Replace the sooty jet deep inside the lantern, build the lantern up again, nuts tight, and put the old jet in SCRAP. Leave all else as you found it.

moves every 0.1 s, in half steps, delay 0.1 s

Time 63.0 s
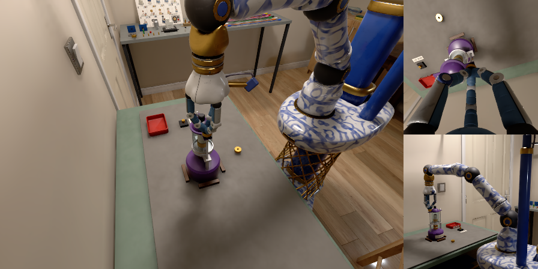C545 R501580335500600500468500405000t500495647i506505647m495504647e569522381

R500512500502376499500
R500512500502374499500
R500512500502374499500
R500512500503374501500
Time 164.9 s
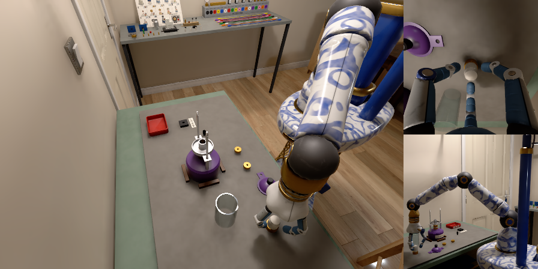C545 R544630298500600500477500403045t500469646i527515646m473515647e577530363

R500524500
R500510500
hold
R500500500
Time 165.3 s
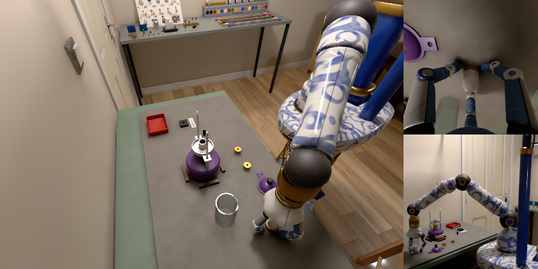C545 R544635298500600500477500403045t500469646i527515646m473515647e576532362

hold
Rt500502500i498499500m502499500
Rt500508500i493496500m507496500
R503500501t500506500i495497500m505497500
Rt500504499i494496498m507496498
Rt500501500i499499500m502499500
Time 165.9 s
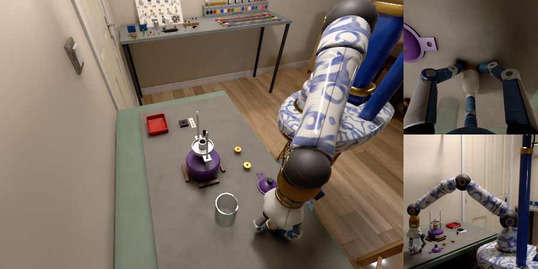C545 R545635298500600500477500403033t500476646i522513646m478513647e576531362

Rt500504501i497498501
Rt500503501m499501501
Rt500499500i496498500
Rt500506497i492496496m508495496
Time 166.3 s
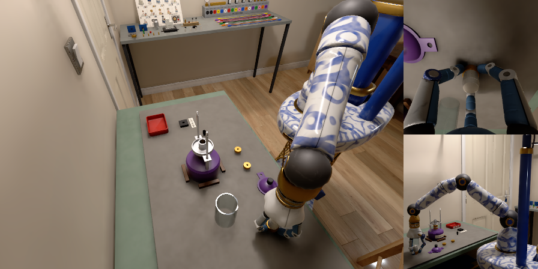C545 R545635298500600500477500403030t500477647i519511647m479512647e576531362

Rt500512494i485492492m516490492
Rt500513495i487492493
R500498500m514492493
Rt500511495
hold
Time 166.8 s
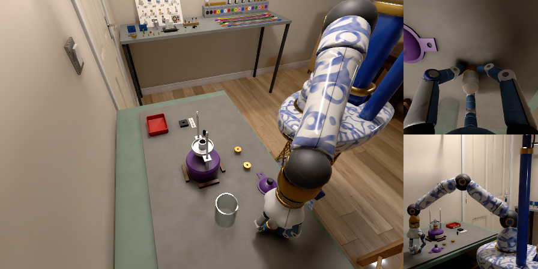C545 R545635298500600500477500403026t500479646i518510646m481511646e576531362

hold
hold
hold
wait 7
R499482503
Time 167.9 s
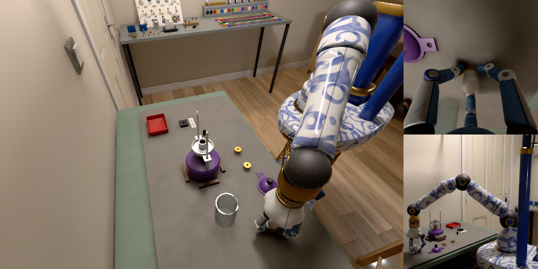C545 R545635298500600500477500403026t500479646i518510646m481511646e576531362

R499460507i488492493m513491494
R497438520
R493422533
R487416551t500513495i486491492m515490493
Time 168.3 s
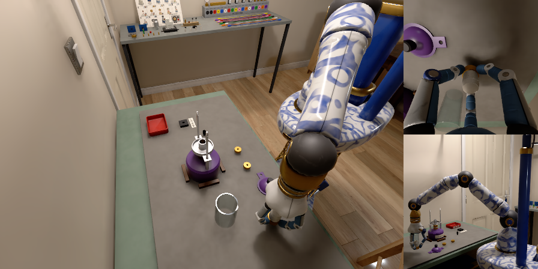C545 R544623302500600499477499403026t500479646i518510646m481511646e579525367

R483418564t500515494i484489491m517489491
R478422572t500516492i482488489m519488489
R472426574
R467432577
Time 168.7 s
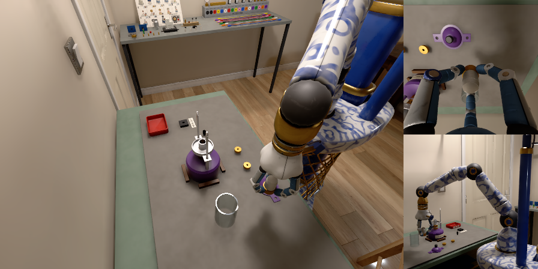C545 R539606316500600499477499403026t500479646i518509646m481511646e582515380

R463438578503500501500
R454442578
R446446575
R436452571
